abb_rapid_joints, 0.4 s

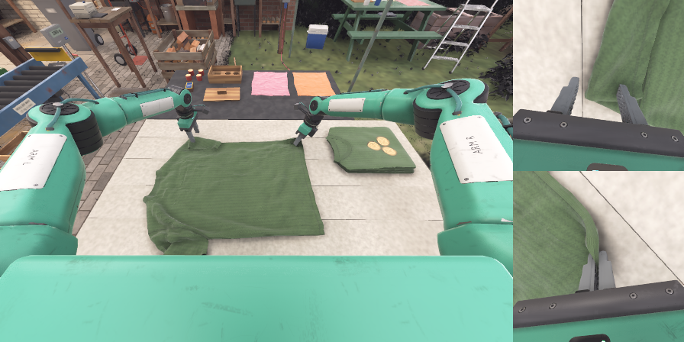R joints 92 25 -127 61 130 -53 146, 735 -197 26, 0 29 -96, 81 -57 -17, 3. L joints 85 29 -108 52 98 -70 -74, 770 308 39, 2 0 -100, -99 12 -2, 55. Torso joints 645. Base. Head 0 54. Camera 130 0 626, 58 0 -81, 0 -100 0
T_ROB_R: MoveAbsJ [92.3,24.7,-127.4,61.1,130.0,-52.5,145.8], vmax, fine, tool0;
T_ROB_R: g_MoveTo 2.7;
T_ROB_L: MoveAbsJ [84.8,28.7,-107.6,52.3,98.2,-69.8,-74.1], vmax, fine, tool0;
T_ROB_L: g_MoveTo 54.8;
Set_torso [645.4];
Set_base [0.0,0.0,0.0];
Set_head [0.0,54.1];

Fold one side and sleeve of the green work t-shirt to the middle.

T_ROB_R: g_MoveTo 0.0;
T_ROB_L: MoveAbsJ [83.8,28.2,-107.3,51.3,97.9,-69.3,-74.5], vmax, fine, tool0;
Set_head [0.0,53.9];
